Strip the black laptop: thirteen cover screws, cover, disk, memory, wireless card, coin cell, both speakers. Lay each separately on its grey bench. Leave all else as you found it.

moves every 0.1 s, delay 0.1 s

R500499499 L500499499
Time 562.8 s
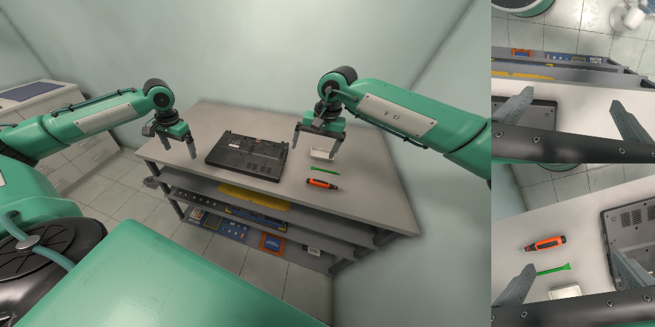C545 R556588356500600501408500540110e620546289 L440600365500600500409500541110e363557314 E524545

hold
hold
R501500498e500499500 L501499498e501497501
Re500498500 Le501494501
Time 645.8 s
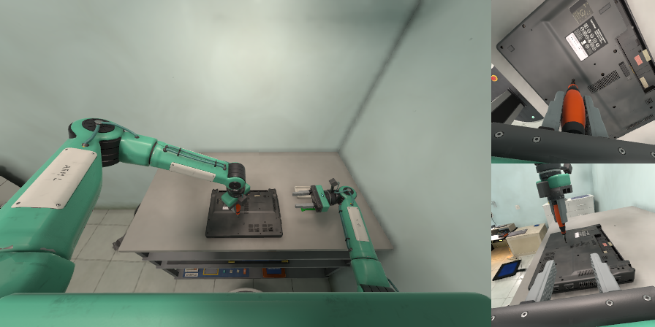C546 R555657349401512499499499600050e595647257 L492658338500600500584500554026e410559329 E500546

L499499499500561500500e506492502
L500499499500560500500
L500499499500560500500
L499499499500560500500e503494501
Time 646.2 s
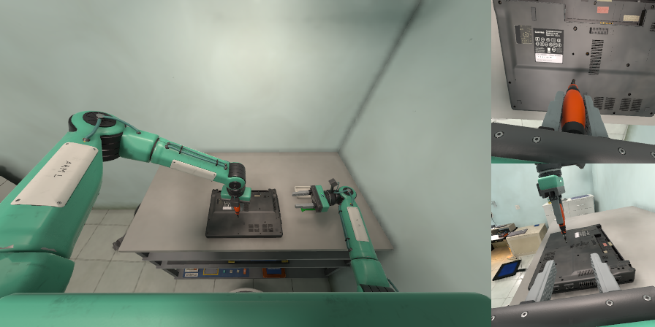C546 R555656349401512499499500600050e594647257 L492658338500600500594500467026e412556330 E500546

L499499499500560499500
L500499498500556499500e505493501
L499503498500535500500
L499505499500508500500
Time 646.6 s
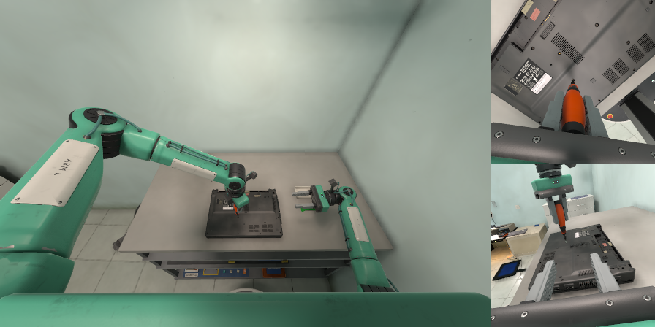C546 R555657349401512499499499600050e595647257 L492659338500600500540500408026e414553330 E500546

L500504499500477500500
L500504499500453500500
L499504499500442500500
L499504499500439499500e494511498
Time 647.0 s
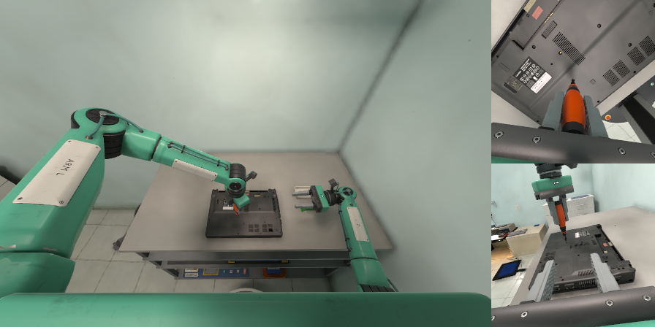C546 R555657349401512499499499600050e594647258 L492659338499600500573500431026e413556330 E500546

Re500500502 L498504499500438499500e496510499
L498504499500438500500e497510499
L499504499500438500500e495514498
L499504499500437500500e496513498
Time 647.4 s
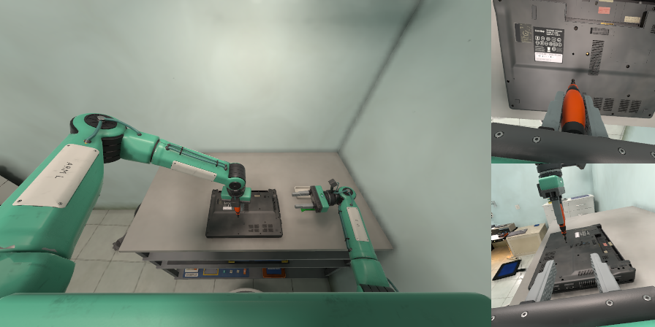C546 R555656349401512499499500600050e595647258 L492658338500600500599500514026e410558330 E500546

L498504499500439500500e496511498
L498504499500439500500e497513498
L499504499500438500500e497514498
L499504498500438500500e495515497
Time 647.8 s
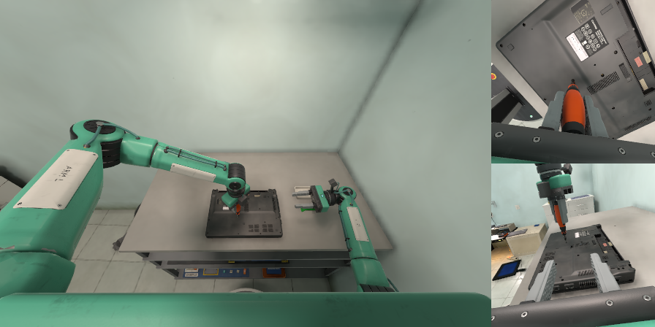C546 R555657349401512499499499600050e595647258 L492659338500600500551500586026e409563329 E500546

L499504498500438500500e496515497
L499504498500438500500e496514497
L499504499500439499500e494515496
L499504499500439499500e495515496
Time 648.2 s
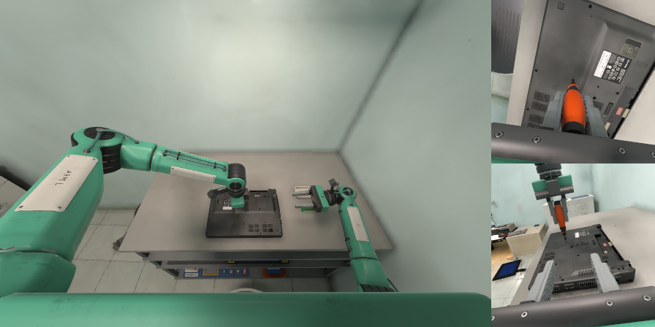C546 R555657349401512499499499600050e595647258 L492659338500600500465500594026e407567328 E500546

L499504499500438499500e496516496
L499504499500438499500e495518495
L499504499500437499500e496518495
L499504499500438499500e496517495
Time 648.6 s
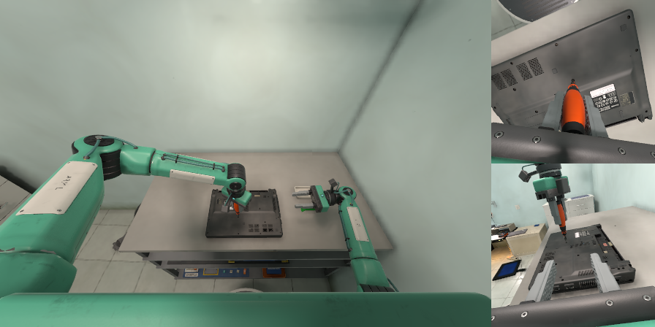C546 R555657349401512499499499600050e594647258 L492659338500600500405500530026e405573326 E500546

L499504499500439500500e497517495
L499504499500438500500e497516495
L499504499500438499500e496517494
L499504499500438499500e496519493
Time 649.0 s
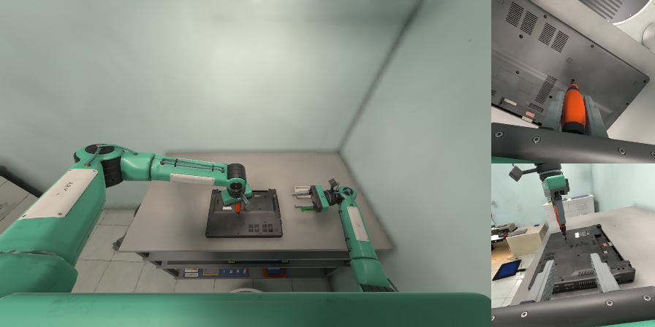C546 R555657349401512499499499600050e594647258 L492659338500600500417500445026e403579324 E500546

L499504499500438500500e497519493
L499504499500443500500e498517494
L499504499500463500500
L499504499500485500500
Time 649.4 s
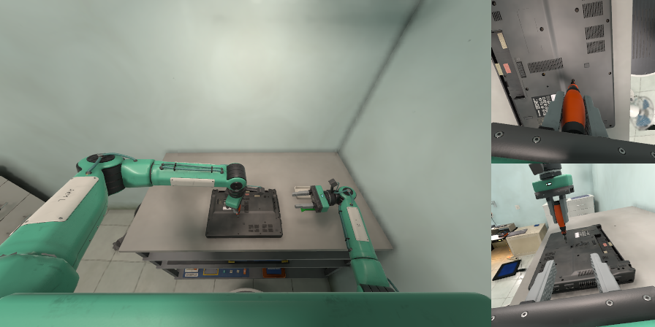C546 R555657349401512499499499600050e595647258 L492659338500600500484500401026e403584322 E500546

hold
hold
L499501499
L499498499500503500500
L499497499500523500500
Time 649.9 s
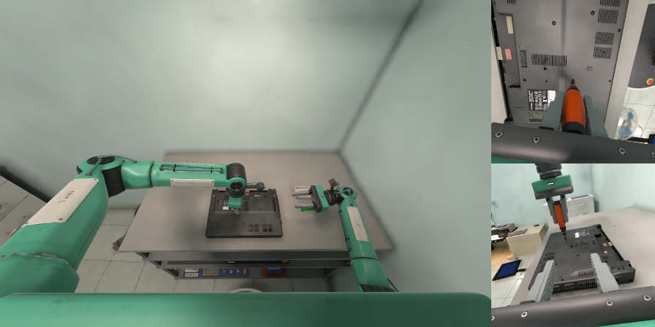C546 R555657349401512499499500600050e595647258 L492659338500600500489500401026e402584322 E500546

L499497499500546499500e501487504
L499498498500558499500
L499499498500560500500e504484506
L500500498500560500500
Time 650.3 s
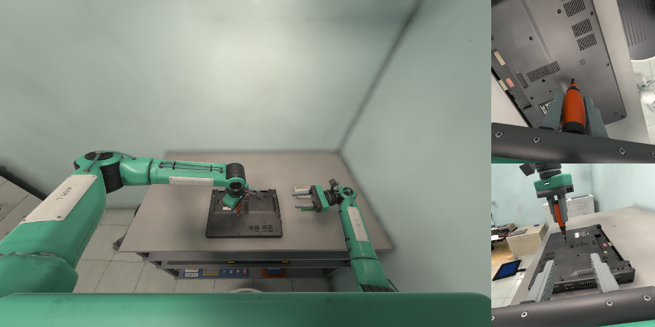C546 R555657349401512499499499600050e595647257 L492659338500600500429500430026e403579324 E500546

L500499500500560500500
L499499499500560500500e505486505
L498499499500560500500
L499499499500560500500
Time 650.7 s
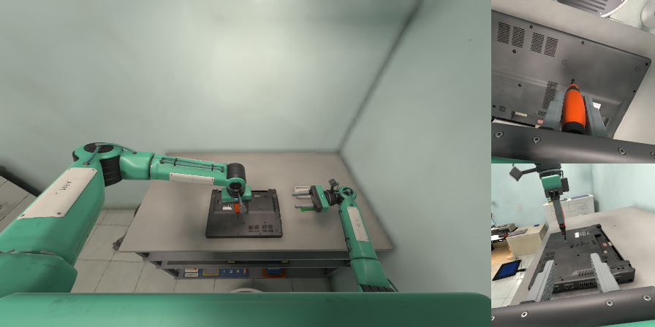C546 R555657349401512499499500600050e595647257 L492659338500600499401500512026e405573326 E500546

L500499499500560500500e504488504
L499499499500560500500
L499498500500560500500e503488503
L499499499500560500500
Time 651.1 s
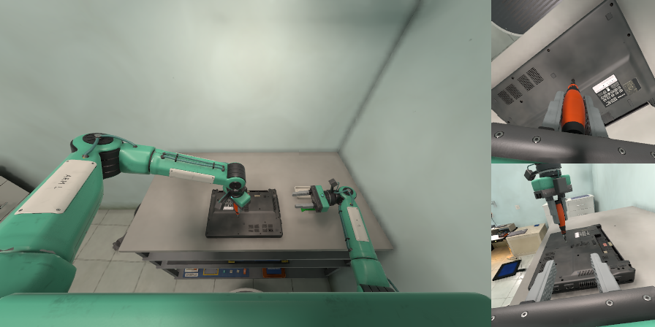C546 R555656349401512499499500600050e594647257 L492658338500600499447501585026e406568327 E500546

L500499499500559500500e504489503
L500500499500559500500
L499499500500560500500e505488503
L499499499500560499500
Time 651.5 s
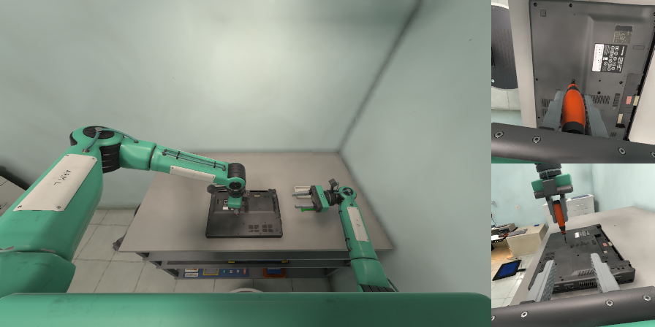C546 R555657349401512499499500600050e595647257 L492659338500600499533501594026e408563328 E500546

L500498499500560499500
L500499499500560500500e505492502
L500499499501560500500
L499499499501560500500e505491502
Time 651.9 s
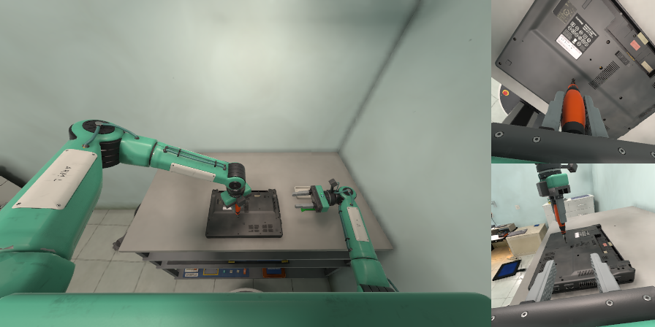C546 R555657349401512499499499600050e595647257 L492659338500600499594501534026e410560329 E500546

L499499499500561500500
L500499499500561500500e506492502
L500499499500559500500
L500499499500560500500
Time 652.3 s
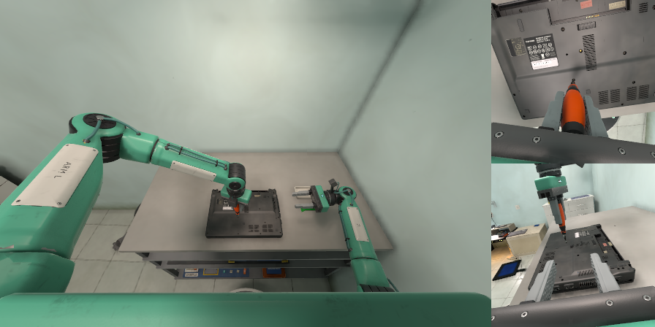C546 R555657349401512499499500600050e595647257 L492658338500600500585500447026e412556330 E500546

L499500499500556500500e504493502
L499502499500535499500
L499504499500509500500
L499504499500477500500
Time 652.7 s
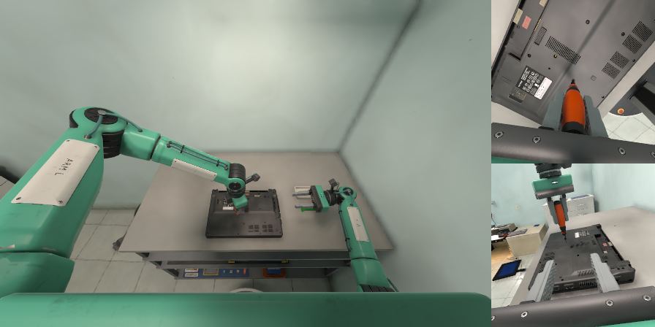C546 R555657349401512499499499600050e594647257 L492659338500600500537500407026e413554330 E500546

L499504499500453500500
L498504499500442500500e497510499
L498504499499439500500e498511499
L498504499500437500500e495513498
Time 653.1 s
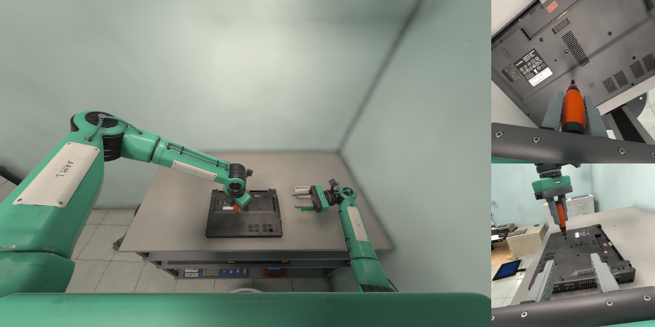C546 R555657349401512499499499600050e594647258 L492659338500600500586500449026e412557330 E500546

L498504498500438500500e495513498
L498504498500438500500e495512498
L499504498500438500500e496514498
L499504498499438500500e496512498
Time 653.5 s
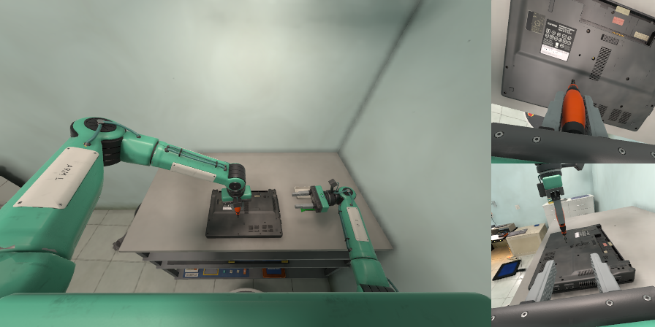C546 R555657349401512499499499600050e594647258 L492659338500600500593500536026e410561329 E500546

L499504499499439500500
L499504498500438500500
L499504498500438499500e496514497
L499504498500439499500
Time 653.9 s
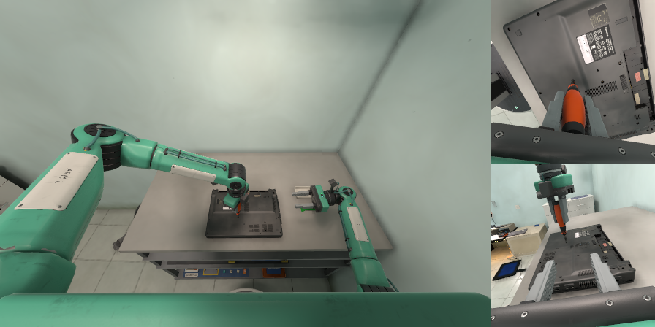C546 R555657349401512499499499600050e594647258 L492659338499600500530500595026e408565328 E500546

L499504499500439499500
L499504499500438500500e495516496
L499504499500438499500e496515496
L499504499500438499500e496515496
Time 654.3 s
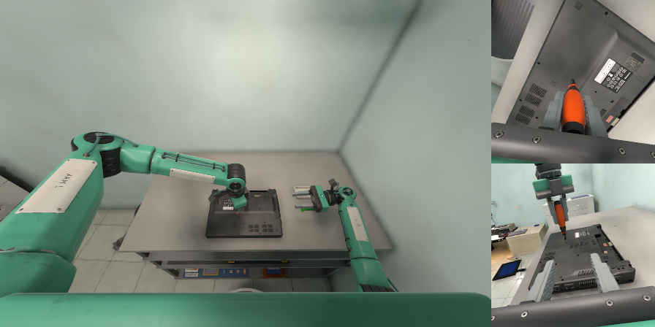C546 R555657349401512499499499600050e595647258 L492659338500600500445500583026e406570327 E500546

L499504499500438499500e496518495
L499504499500439500500e497518495
L499504499500438500500e497517495
L499504499500438500500e497516495
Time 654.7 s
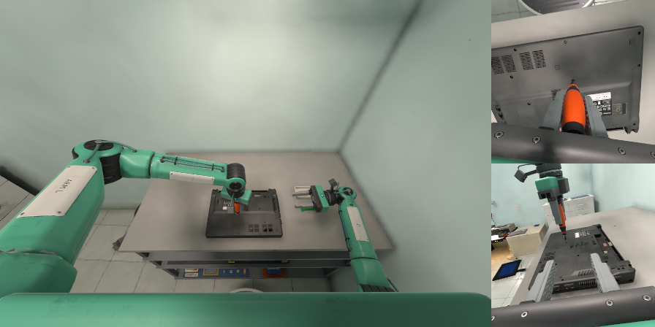C546 R555657349401512499499499600050e595647258 L492659338500600500400500509026e404576325 E500546

L499504499500438500500e497518494
L499504499500438500500e497518494
L499504499500438500500e496519493
L499504499500438500500e497519493
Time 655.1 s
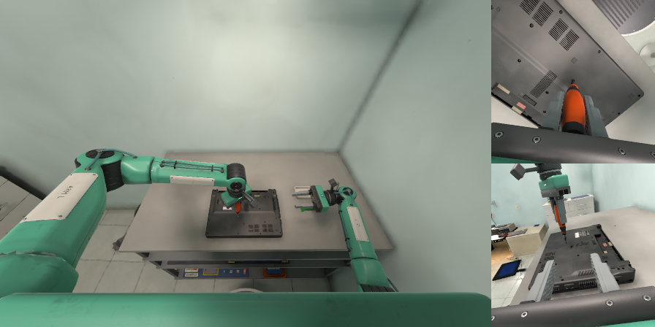C546 R555657349401512499499499600050e595647258 L492659338500600500431500428026e403582323 E500546

L499504499500442500500e498517493
L499504499500462500500
hold
hold
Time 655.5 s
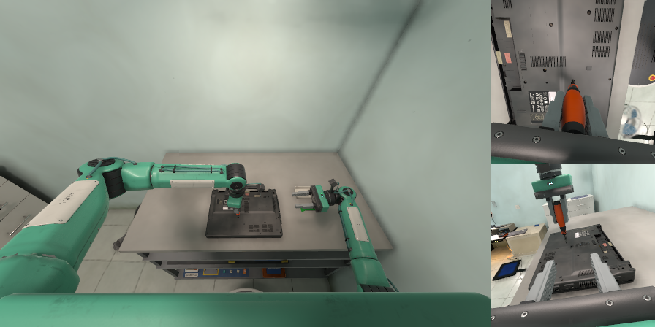C546 R555657349401512499499499600050e595647258 L492659338500600500489500401026e402587321 E500546

hold
L499501499
L498498499501503500500
L499497498501523500500
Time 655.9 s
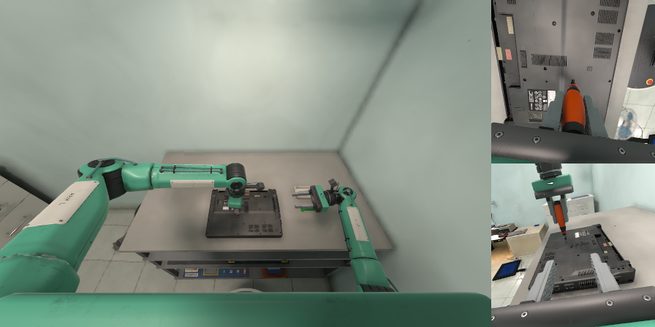C546 R555657349401512499499500600050e594647258 L492659338500600500489500401026e402586321 E500546

L499497498500546500500e503486506
L499498498500558500500
L500499499500559500500
L500499499500560500500e504485506
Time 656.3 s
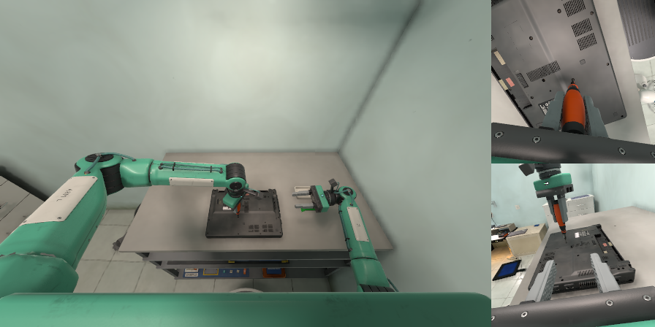C546 R555657349401512499499500600050e594647257 L492658338500600500429500430026e403581323 E500546

L499499499500560500500
L499499499500561500500e504485505
L499499499500560500500
L499499500500559500500
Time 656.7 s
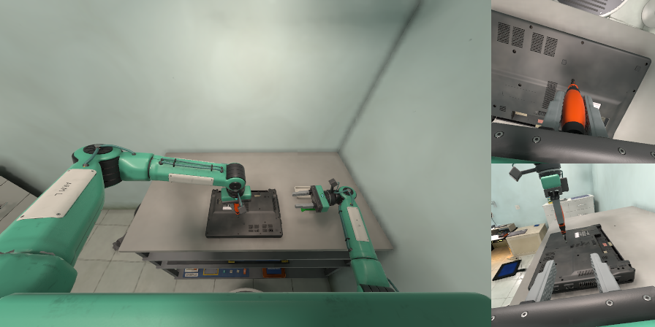C546 R555657349401512499499499600050e595647257 L492658338500600500401500512026e404574325 E500546

L499500499500559500500e504488504
L499499499500560500500
L499498499500560500500e505487504
L500499499500561500500
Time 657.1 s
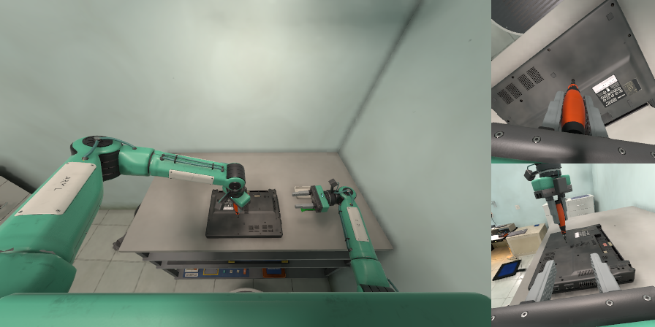C546 R555657349401512499499500600050e595647257 L492659338500600499447501585026e405569327 E500546

L500499499500560500500e507489504
L499499500501560500500
L499499500501560500500
L499499499500560500500e507490503
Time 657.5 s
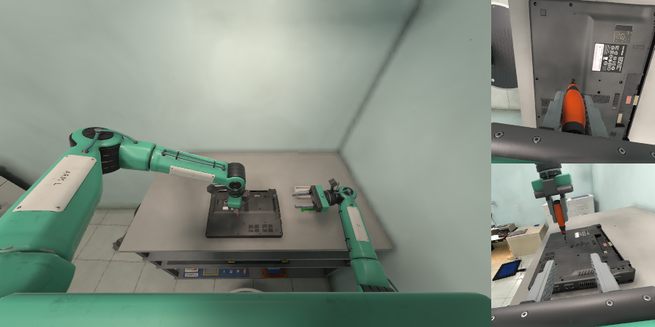C546 R555656349401512499499500600050e594647257 L492658338500600500532500595026e407565328 E500546

L500499499500561500500
L500499499500561500500
L500499499500560500500e504491502
L499499499500560500500
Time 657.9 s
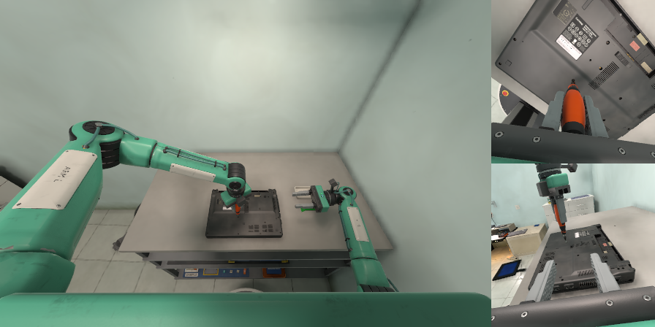C546 R555657349401512499499499600050e594647257 L492658338500600499594501533026e410560329 E500546

L499499499500560500500e505491502
L500499499500560499500
L500499499500559500500e503494501
Re500499502 L499499499500560500500
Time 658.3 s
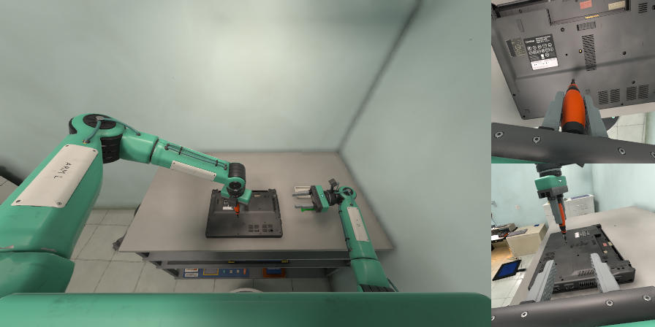C546 R555657349401512499499500600050e594646257 L492658338500600499585500447026e411557330 E500546

L500500499500556500500e506492502
L499503498500535500500
L499504499500509500500
L499504499500477500500
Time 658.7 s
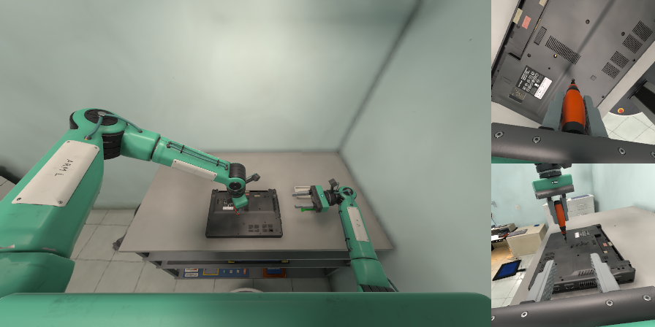C546 R555657349401512499499499600050e594647257 L492659338500600500536500407026e413555330 E500546

L499504499500453499500
L499504499500441499500e497510499
L499504499500439500500
L499504499500438500500
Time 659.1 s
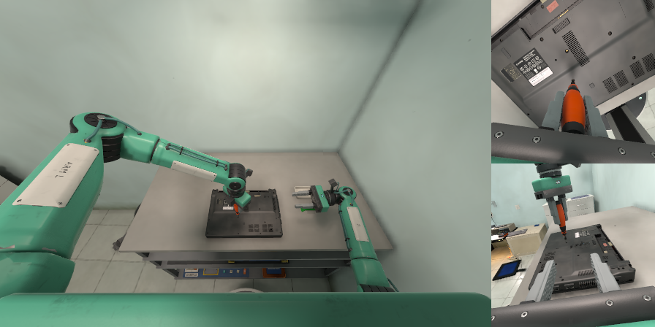C546 R555656349401512499499500600050e595647258 L492658338500600500587500450026e412557330 E500546

L499504499500439500500
L498504499500438500500e496512498
L498504499500437499500e497511498
L498504499500438500500
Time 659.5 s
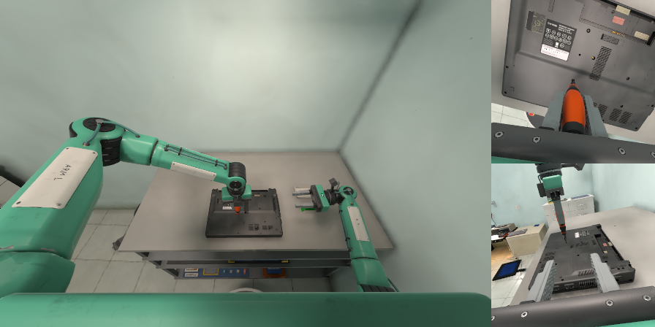C546 R555656349401512499499499600050e595647258 L492658338500600500594500535026e409561329 E500546

L499504499500438500500
L499504499500438500500
L499504498500438500500e497514497
L499504498500437500500e497513497
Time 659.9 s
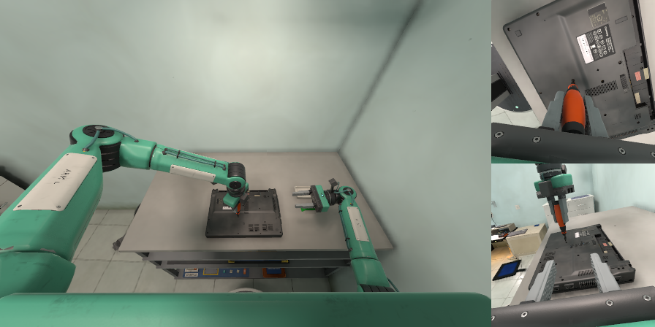C546 R555656349401512499499499600050e595647258 L492658338500600499530501595026e407566328 E500546

L499504498500438500500e495515496
L499504499500438500500e496517496
L498504499500438499500e494516495
L498504499500438499500e495516495
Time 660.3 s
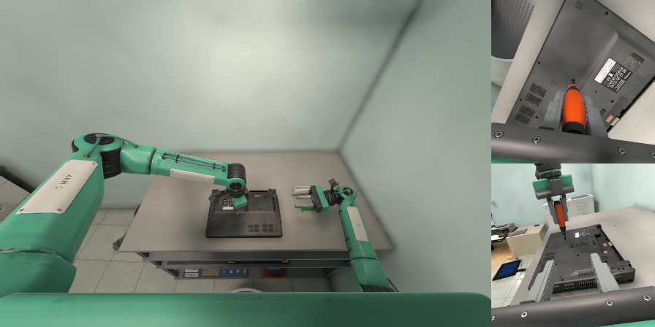C546 R555657349401512499499499600050e595647258 L492659338500600500444500583026e405571326 E500546

L499504498500439500500e496517495
L499504499500438500500e497518495
L499504499500438500500e498517495
L499504499500438499500e497518494
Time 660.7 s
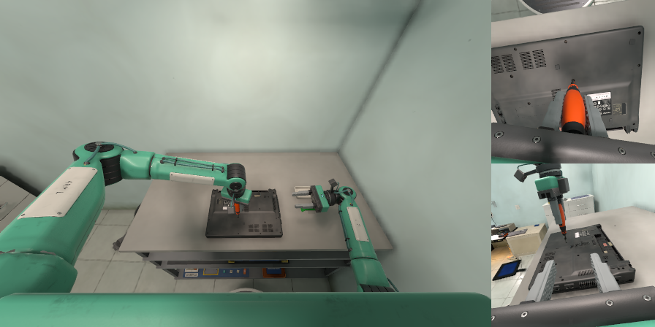C546 R555657349401512499499499600050e595647258 L492659338500600500400500509026e404577325 E500546

L499504499500438499500e497517494
L499504499500438499500
L499504499500438500500
L499504499500438500500e498519493
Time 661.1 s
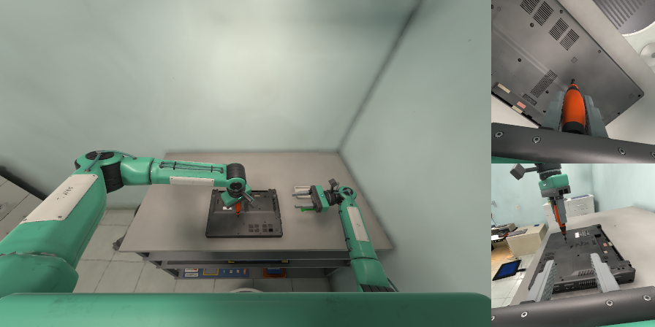C546 R555657349401512499499499600050e595647258 L492659338500600500431500428026e403584322 E500546

L499504499500442500500e498517493
L499501499500463500500e499512495
L499498499
L499497499
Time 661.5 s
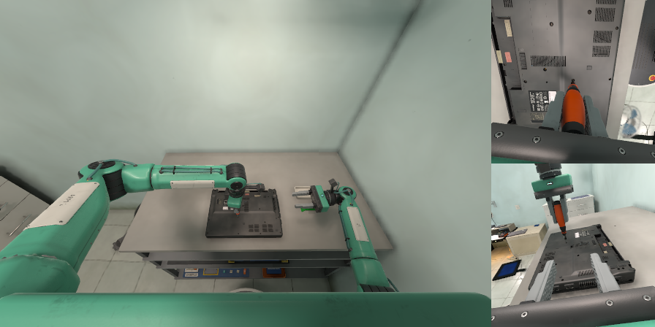C546 R555657349401512499499499600050e595647258 L492659338500600500489500401026e402588320 E500546

hold
hold
hold
L499499499500524499500e500492503
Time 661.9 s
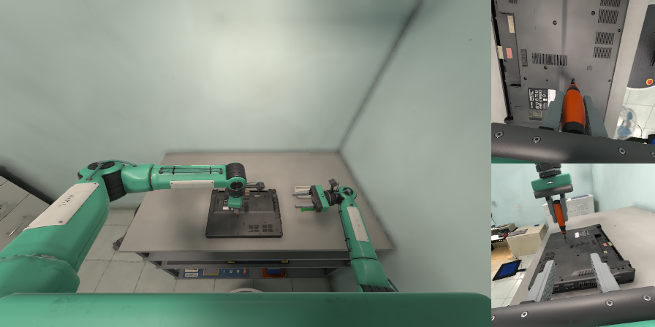C546 R555657349401512499499500600050e595647257 L492658338500600500490500400026e402588320 E500546

L499499499500549499500
L499499499500559500500e503483507
L500499498500560500500
L500499499500561500500
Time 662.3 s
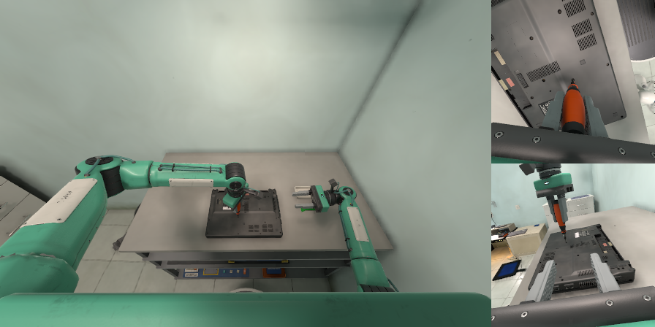C546 R555657349401512499499500600050e595647257 L492658338500600500429500429026e402582322 E500546

L499499499500561500500e505485506
L499499499500560500500
L499498499500560500500
L499499499500560500500e505486505
